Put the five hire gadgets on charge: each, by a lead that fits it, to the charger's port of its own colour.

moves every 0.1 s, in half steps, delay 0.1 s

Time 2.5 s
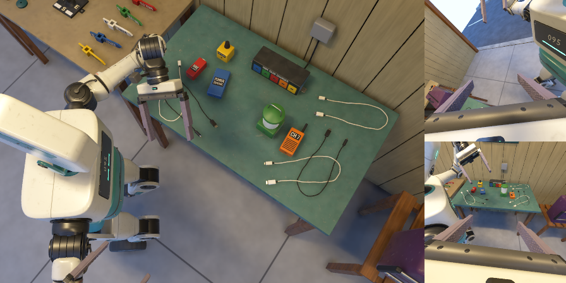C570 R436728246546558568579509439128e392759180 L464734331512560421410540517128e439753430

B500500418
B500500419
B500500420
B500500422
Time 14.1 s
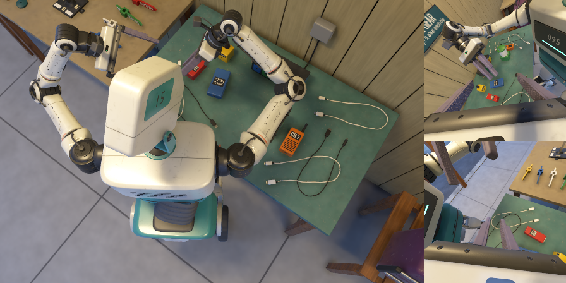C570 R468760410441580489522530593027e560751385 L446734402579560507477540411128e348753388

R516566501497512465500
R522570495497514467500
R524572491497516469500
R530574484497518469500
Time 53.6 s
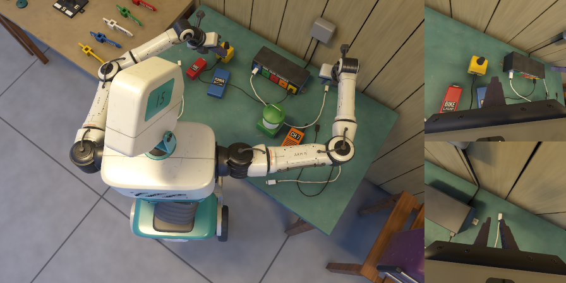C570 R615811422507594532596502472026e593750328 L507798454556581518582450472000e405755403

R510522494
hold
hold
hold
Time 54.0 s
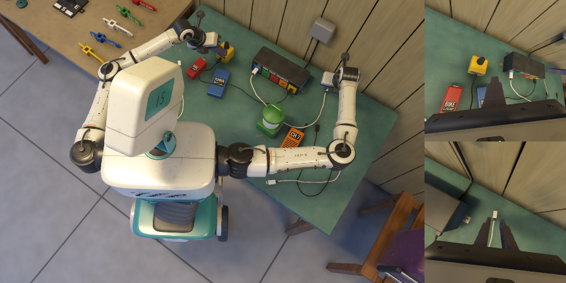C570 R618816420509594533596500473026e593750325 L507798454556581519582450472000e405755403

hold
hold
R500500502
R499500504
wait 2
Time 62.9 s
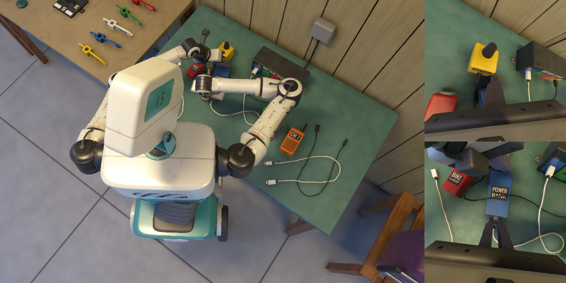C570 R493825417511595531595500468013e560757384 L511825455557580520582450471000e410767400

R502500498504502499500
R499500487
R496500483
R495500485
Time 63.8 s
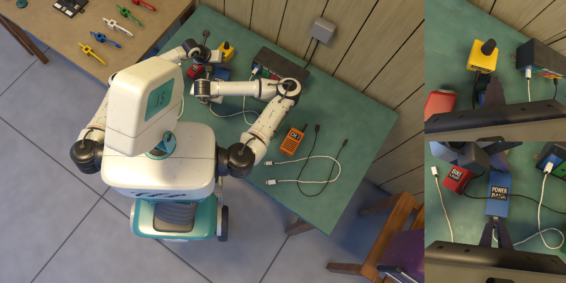C570 R493825414512594532594500467013e560757385 L511825454556581519582450471000e410768400

hold
R498500500500500502500
hold
hold
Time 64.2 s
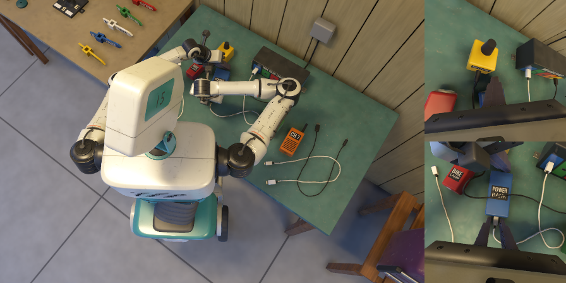C570 R493825414511594532594500467025e559757385 L511825454556581519582450471000e410768400

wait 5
R500500498
hold
hold
hold
L496490501
L491478502
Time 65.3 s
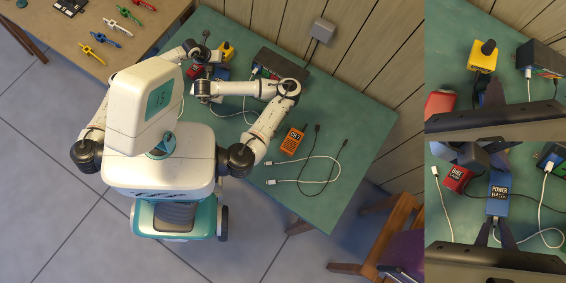C570 R493825414511594532594500467025e560758384 L511825454556581519582450471000e410768400

L479460502
L464450498500500502500
R500500500 L441452499501500504500
R500498500 L420462501503500507500
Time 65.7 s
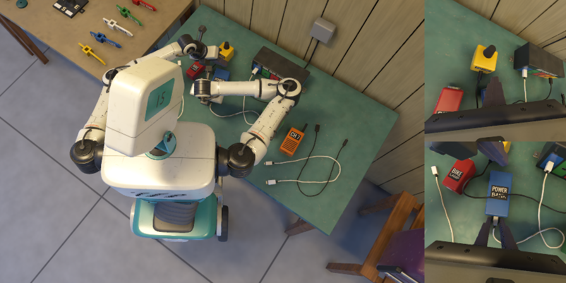C570 R493825414511594532594500467025e560758384 L506817454556581519582450471000e405764402

R498488498 L405470504502502511500
R495472497500500500503 L397478502501502513500
R485452505500498500500 L393482503503500513500
R470436516500494498500 L393484503503500513500
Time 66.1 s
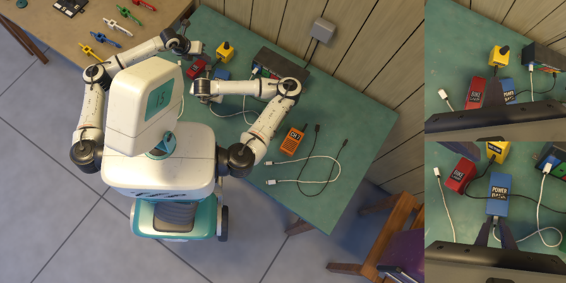C570 R492822413511594532594500467025e560756385 L486810455550584521585457470000e388759403

R452436532500490498500e455462529 L392484505503502515500
R436444548500488500500e444464533 L390484505501502515500
R424458557500486500500e434472531 L391486503501500515500
R419470562500486500500 L393486503503500515500
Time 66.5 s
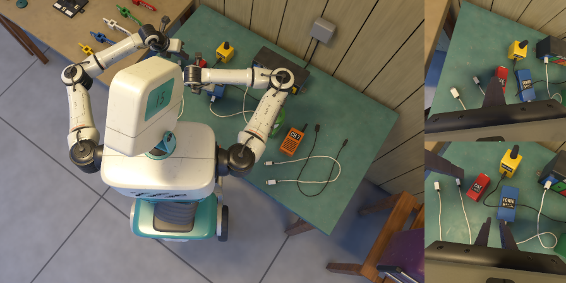C570 R482808420509594533596500473028e550749391 L462806456541588523589467468000e371755400

R416482564500486500500 L392486505503500513500
R416490564502486502500 L392484505503500513500
R414498565502484502500 L393486503503500515500
R416506566502484500500 L393486503503500515500
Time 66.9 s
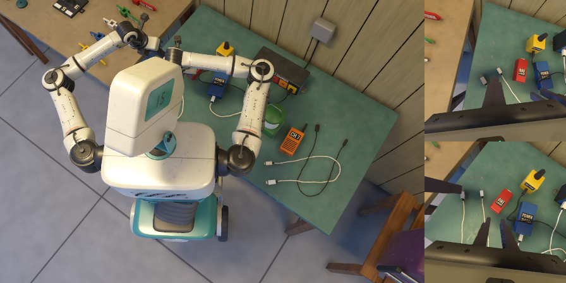C570 R464804434506594533599499484028e533746397 L438803457532591526592477468000e357752394

R416518566504486501500 L392484505503500513500
R416526564504486501500 L392484505503500513500
R424538559502486502500 L392486505503500515500
R434548551502486502500 L392484505503500515500
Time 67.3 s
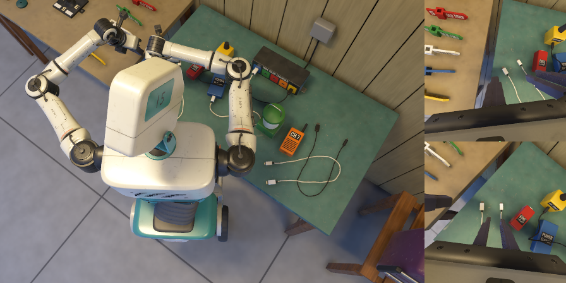C570 R445807448503594533600499495028e513747399 L414799458523593529594487467000e346749386

R453546539504490501500 L392482505503500515500
R472536525 L391482503503500515500
R489520512502498500500 L393482503503500513500
L395482504503500513500
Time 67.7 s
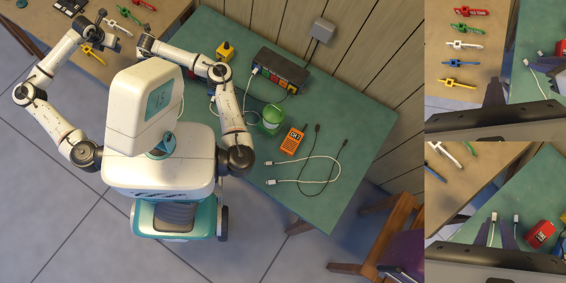C570 R434816457500594534600499502028e500752397 L389796459512594531594499467000e338747379

L397478504503500513500
R500500500 L401476505503500513500e480486471
L425482504502500509500
L452486502
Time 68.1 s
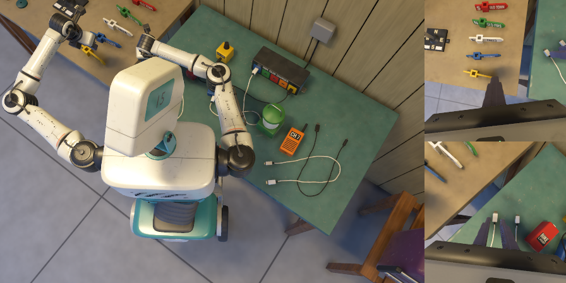C570 R434816457500594534600499502028e500752397 L366791460504594534594508467000e332746372

L477492501
L494498501500500502500
hold
hold
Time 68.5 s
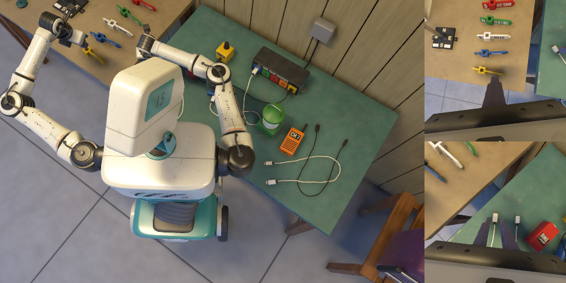C570 R434816457500594534600499502028e500752397 L360789460502594534594510466000e331745370

L500500500
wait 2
R500508502500498502500
R499518504
R501530506500496500500
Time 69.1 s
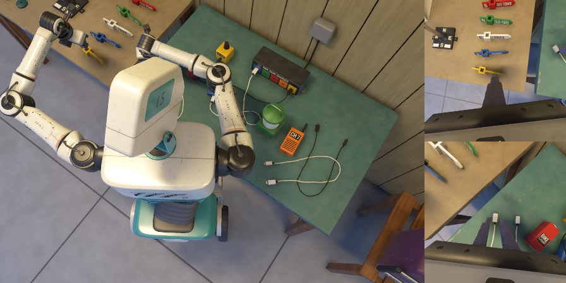C570 R434817457499594534600500503028e500753397 L360789460502594534594510466000e331745370

R500538508502494500500
R500538508502494500500
R500530510
R498520508
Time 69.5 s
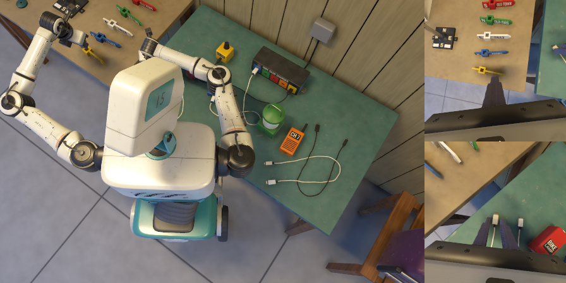C570 R434824459498594535600500507028e500757397 L360789460502594534594510466000e331745370

R499510504
R500504502
hold
hold
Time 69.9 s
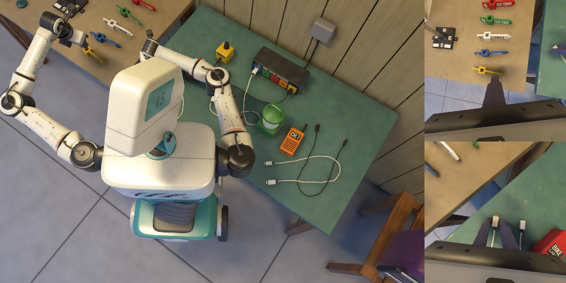C570 R434827460497594535600500507028e499758397 L360789460502594534594510466000e331745370

R500500500500500500472
hold
hold
hold
hold
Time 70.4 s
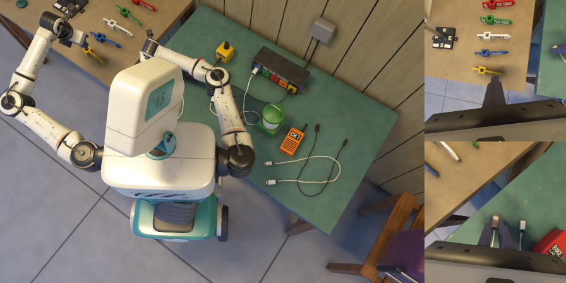C570 R434827460497594535600500507016e499758397 L360789460502594534594510466000e331745370

hold
R501488494 L516502500500496500526
R500472490 L537502498500492498500
R505448487500502500500 L564504498500488498500
R508428483498504500500 L582504498500484498500
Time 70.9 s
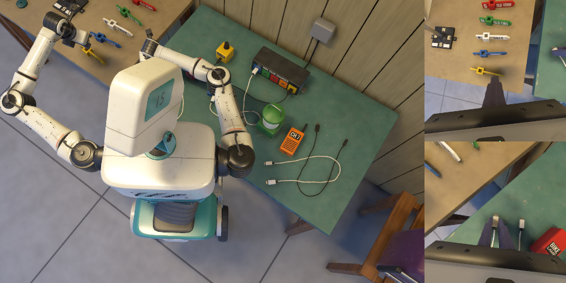C570 R434825459497594535600500507016e500757397 L364790460501594534595510469000e332745371

R519414480498508500500 L595506498499484496500
R532412476498512500500 L599506497499482496500
R550424466498514500500 L599506497501482496500
R565442457500514500500 L599506497501482496500
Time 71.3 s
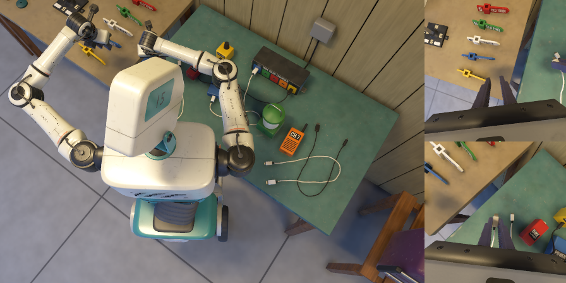C570 R438807455499594535600500501016e506747398 L384791459499594534598507482026e339745380

R578464452500516500500 L599508497501482494500e550492544
R589482450498516500500 L599510497501480494500
R595494451496514499500 L599512497501480496500
R598502454496514499500 L597516499501482496500
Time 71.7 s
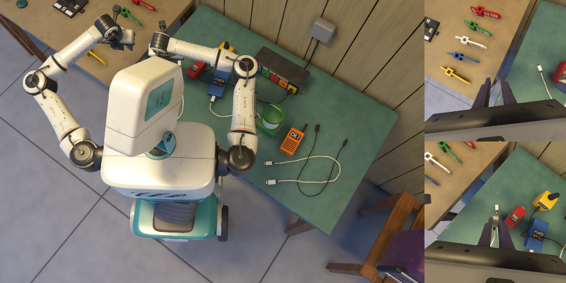C570 R455797444503594535599501490016e524742398 L406792459498594534600504496026e350743389

R601504461498516498500 L594520500501484494500
R602504465498516498500 L586522498501486496500
R603504469498514500500 L564520498500490498500
R604502474498514500500 L541516499500494498500
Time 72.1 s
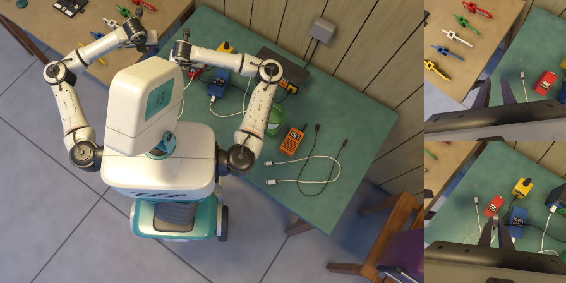C570 R476797435507594534598501479016e544743393 L427797458496594534600501509026e365744398

R606500476498516500500 L518508500
R605500478498516498500 L504502499
R604500482498514498500
R604500484498514500500 L500500500
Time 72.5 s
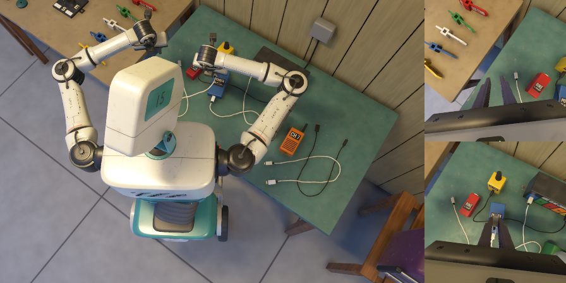C570 R500797429511594533595501468016e563745383 L432799458495594534599500512026e370745400

R604500482498514500500
R604502482498514498500
R604508484500516498500
R603516488500516500500
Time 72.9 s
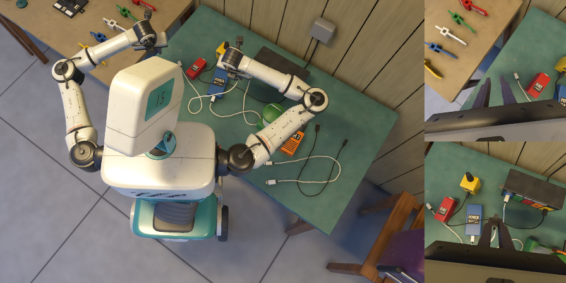C570 R523797425514594531591500458016e578746367 L432799458496594534599500512026e370745400

R596530490500514500500e538506430
R587548494500514498500
R569566501500514498500
R552576507500512500500
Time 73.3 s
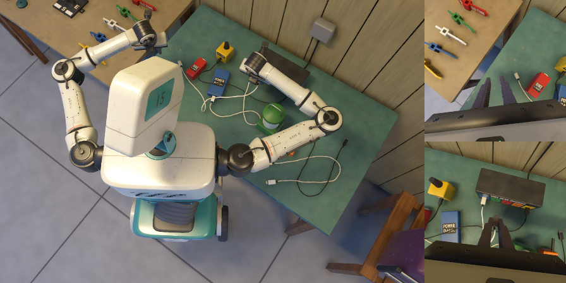C570 R545804423518594529585500448016e587749352 L432799458496594534599500512026e370745400

R531564509500508500500
R515544505500504500500
R505522503
hold
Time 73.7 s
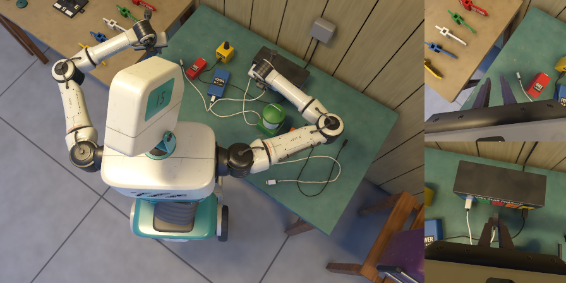C570 R553818424520594528582500442016e588752348 L432799458496594534599500512026e370745400

hold
hold
hold
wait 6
R503500507500502500500
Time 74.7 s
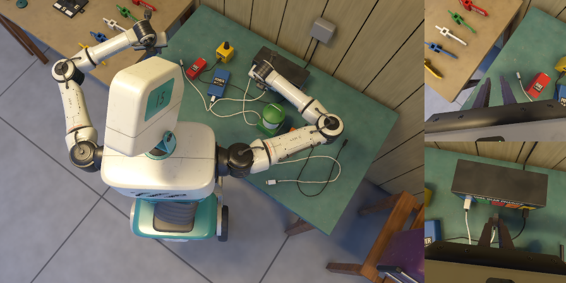C570 R553819424520594528582500442016e588753348 L432799458496594534599500512026e370745400

R508504512
R514506519
R517506524502500498500
R517504524
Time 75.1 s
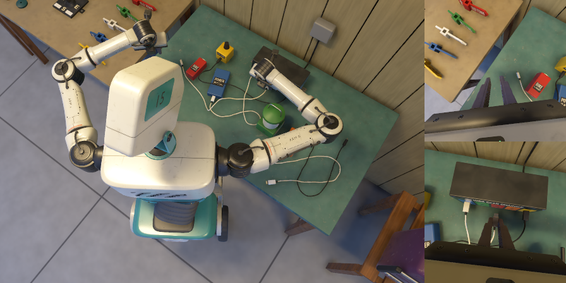C570 R554819427520594527581500441016e588753350 L432799458496594534599500512026e370745400

R516502520
R513500517
R513500517502500498500
R513500517
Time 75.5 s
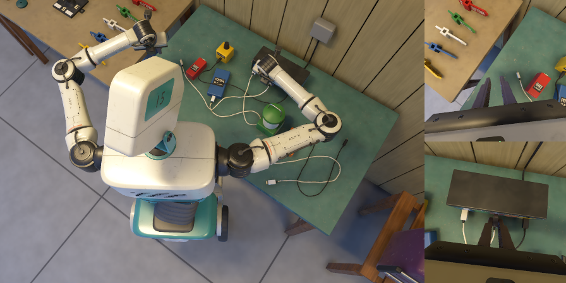C570 R558820431520594528581500441016e587753351 L432799458496594534599500512026e370745400

R514500519
R516500522505502497500
R514500519
hold
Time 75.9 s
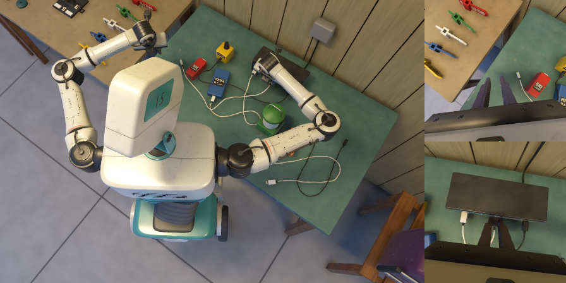C570 R558820433520594527581500441016e587753352 L432799458496594534599500512026e370745400

hold
R511500515
R510500512
R507500508504500499500
R502500502
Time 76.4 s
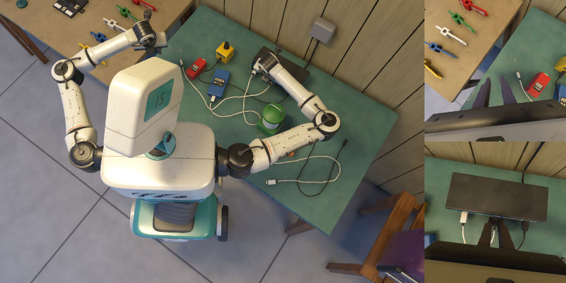C570 R558820433520594527581499441016e587753352 L432799458496594534599500512026e370745400

R500500500
R498500498
R498500498500500500500
hold
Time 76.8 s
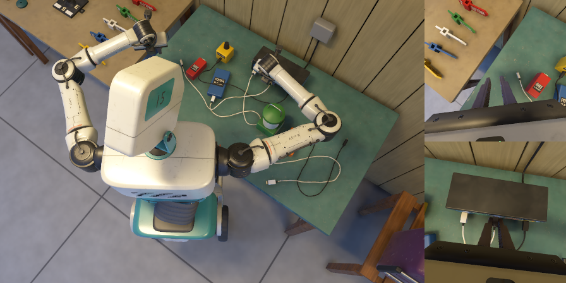C570 R558820433521594529581500441016e587754351 L432799458496594534599500512026e370745400

hold
R497498497498500500512
hold
hold
hold
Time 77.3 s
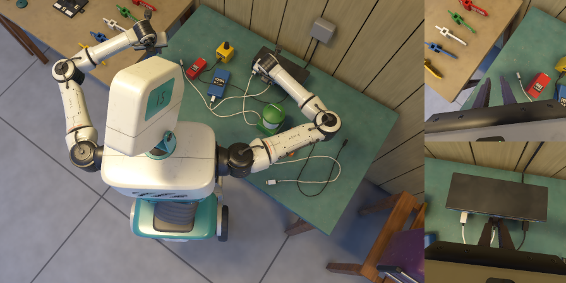C570 R558820433521594528581500441016e587754352 L432799458496594534599500512026e370745400

hold
R500500498
hold
hold
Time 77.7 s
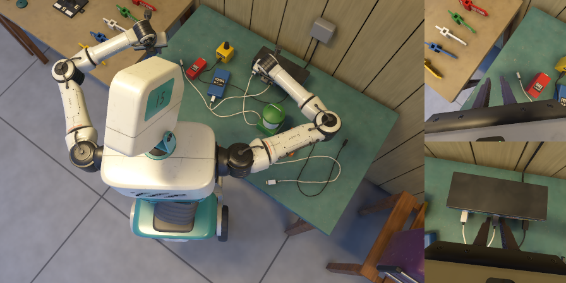C570 R558820432521594528581500441028e587753351 L432799458496594534599500512026e370745400

hold
hold
hold
R502502500
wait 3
R497488497 L501508488500498500500
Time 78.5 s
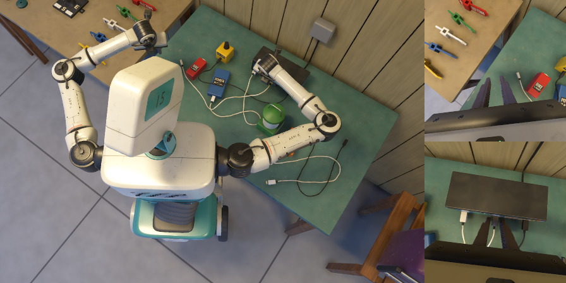C570 R558820432521594528581500441028e587754351 L432799458496594534599500512026e370745400

R492476498500500500472 L506518475500496500500
R476462505499500504500 L522532464500492500500
R456456513499500506500e487482530 L541542464500490500500
R437458525498502510500 L562544481500488500500
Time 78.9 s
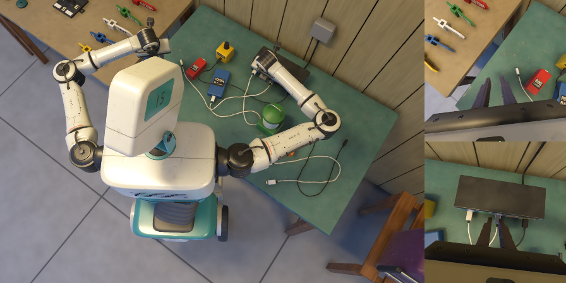C570 R554814433519594528581501441009e586752352 L436804452494594534599500516026e370747400

R421466536497502516500 L574544500500488500500
R411474542496502518500 L578540519500490500500
R407476543496502518500 L573536530500490498500
R407478543498502518500 L553524530500494498500
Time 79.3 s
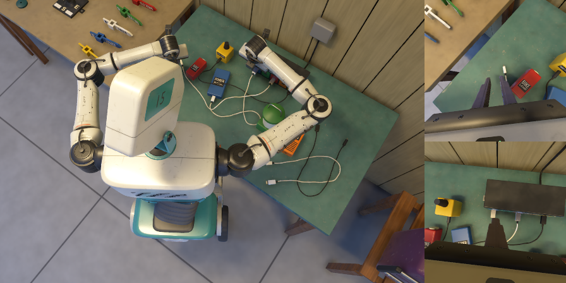C570 R537807441509596525579508440000e580750365 L452813453491594533597501525026e385752403

R407480543498502518500 L534514524500498500500
R407482543498500518500 L515506514
R407482543498500518500
R407482543498500518500e445492547
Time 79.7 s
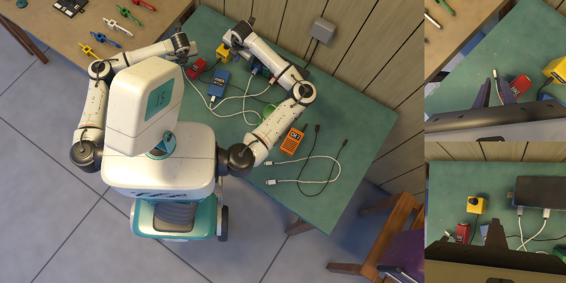C570 R516803450496597523577518439000e569750378 L458816457490594532596501527026e396753404

R407480543498500518500
R411480542498500518500
R418478539499500516500
R438482531500500510500
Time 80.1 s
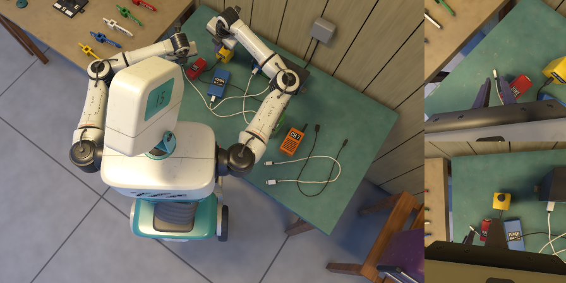C570 R496798460483596520574526438000e555748388 L458816457491594533596500527026e396753404

R459486520
R481492510502500502500
R495498503
hold
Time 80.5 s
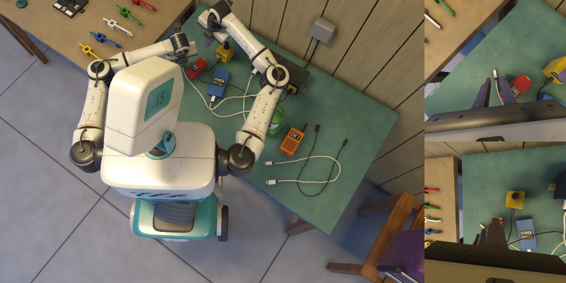C570 R488796464479596520573529438000e547747392 L458816457491594533596500527026e396753404

hold
hold
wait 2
L499512512500498498500
L497524524
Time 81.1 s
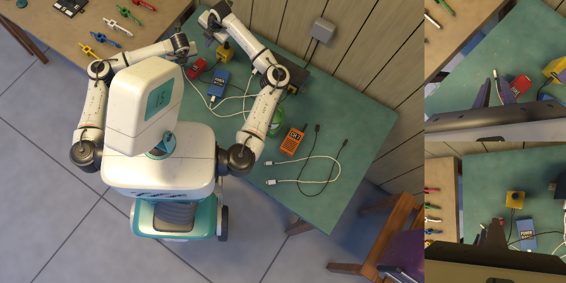C570 R488796464479596520573529438000e547747392 L458816457491594533596500527026e396753404

L496532528
L498534528
L497530522
L499520512
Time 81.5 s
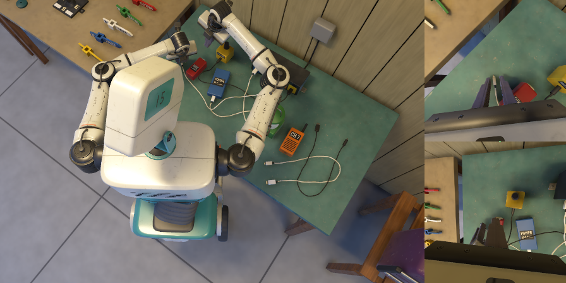C570 R488796464479596520573529438000e547747392 L457824463491594533596500528026e398756403

L501510506
hold
L506500501
L510498502
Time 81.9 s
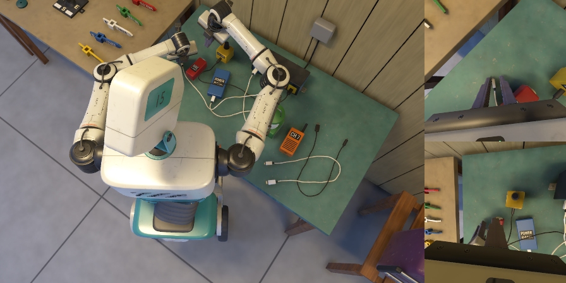C570 R488796464479596520573529438000e547747392 L458826464491594533596500528026e400758403

L512498503
L514496503
L509496504
L504496501
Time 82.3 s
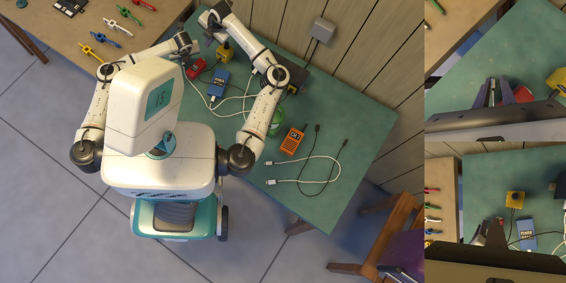C570 R488796464479596520573529438000e547747392 L460825465491594533596500528026e402757403

L500490492
L496484483
L497484475
L499488475
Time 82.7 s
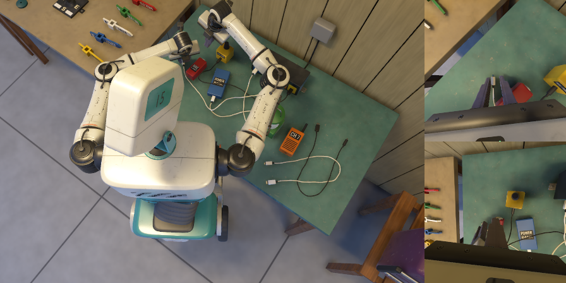C570 R488796464479596520573529438000e547747392 L460823463491594533596499528026e401756403

L501494484
hold
hold
L500500500
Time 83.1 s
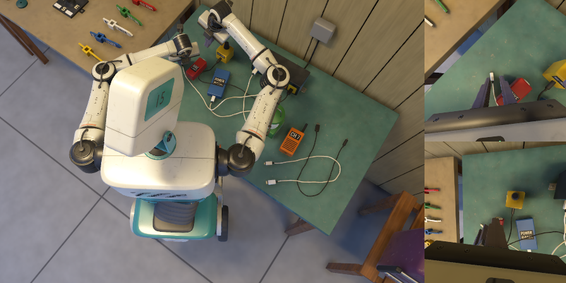C570 R488796464479596520573529438000e547747392 L460821460491594533596499528026e399756403

hold
hold
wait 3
L492498498500496500496
L484498497500494502500
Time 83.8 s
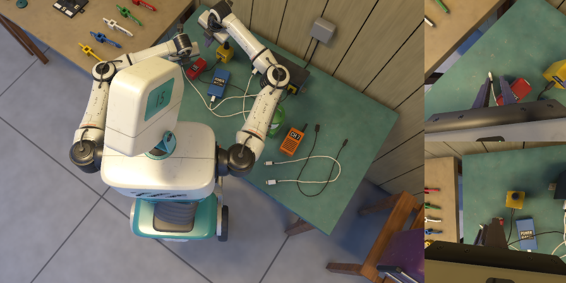C570 R488796464479596520573529438000e547747392 L460821460491594533596499528026e399756403

L482504498500494502500
L486512499500494500500
L492522498500496500500
L498528500
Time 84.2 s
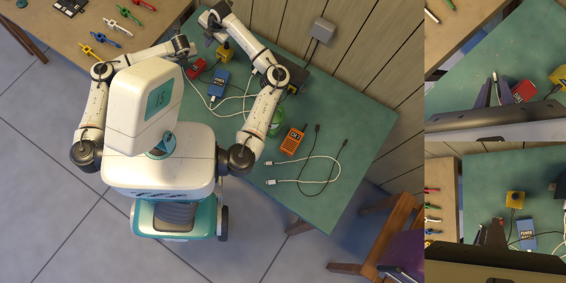C570 R488796464479596520573529438000e547747392 L456823459489594532595500533022e397756403

L500524500
L500516500
L500508500
hold
